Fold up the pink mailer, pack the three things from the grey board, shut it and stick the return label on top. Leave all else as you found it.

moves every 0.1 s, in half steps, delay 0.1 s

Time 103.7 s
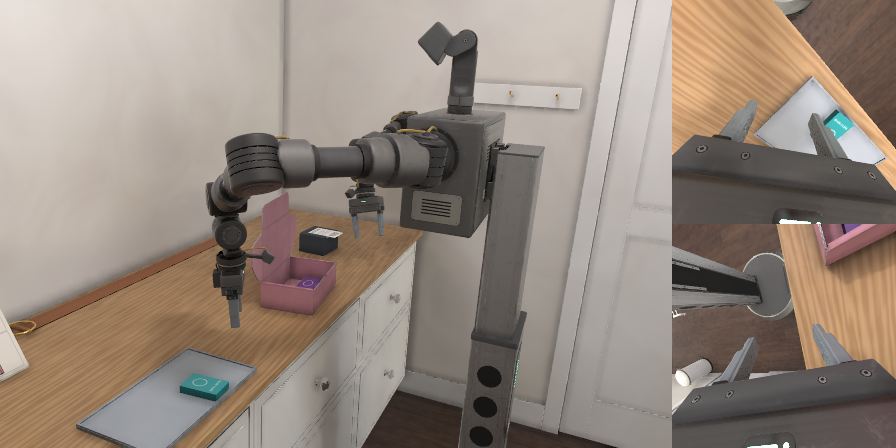C516 R534640691512593466412526539076e567554754 L447650547507600501508500400073e466548501

L440510411500536500500
L442512412499534502500
L443510417499534502500
L452508428497528501500e501514498
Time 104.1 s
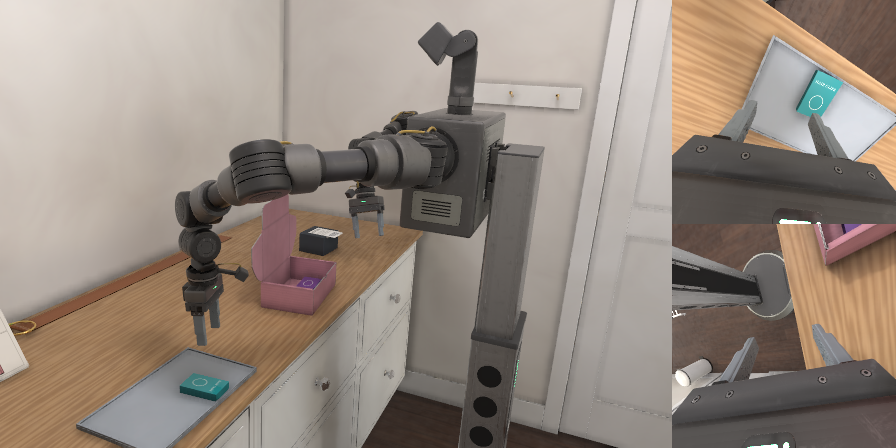C516 R534640690512593466412526539076e567554754 L434652529507600500483501401073e469550496

L463506444497522501500
L481504469499514502500
hold
L500498500500500500500
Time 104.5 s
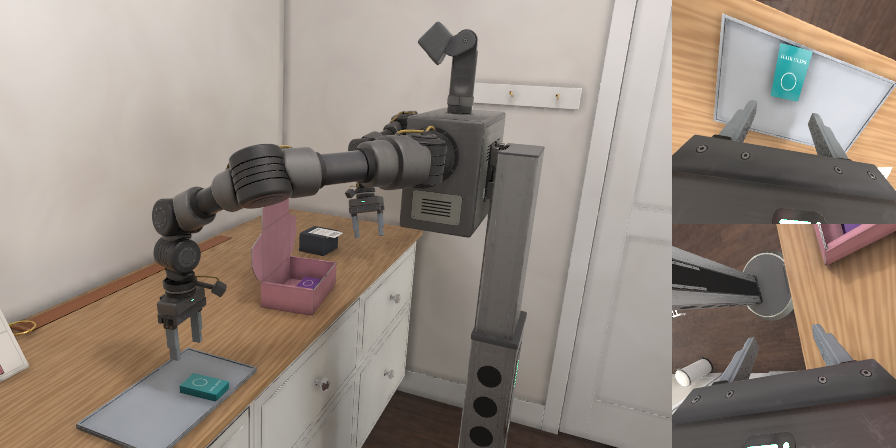C516 R534640691512593466412526539076e567554754 L426654517506600498467500406073e469552496

hold
hold
L517520493
L537542484500498500500
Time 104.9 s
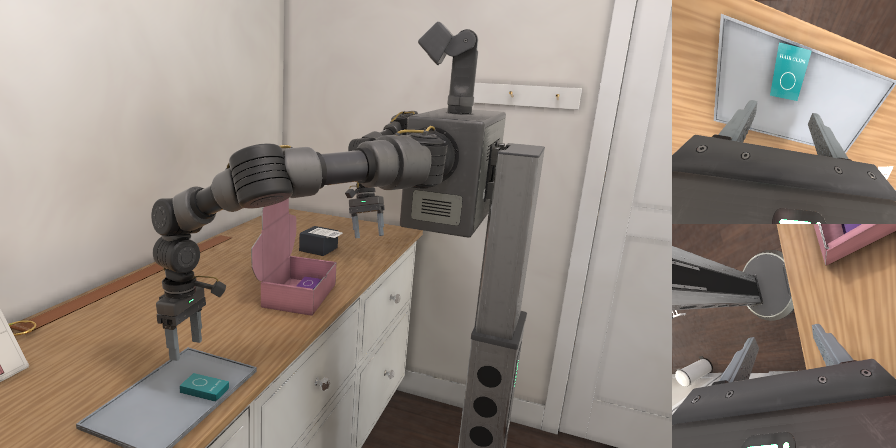C516 R535640691512593466412526539076e567554754 L426653517506600498467500406073e469552496

L547562479
L542566482500498500500
L526564490
L512554495
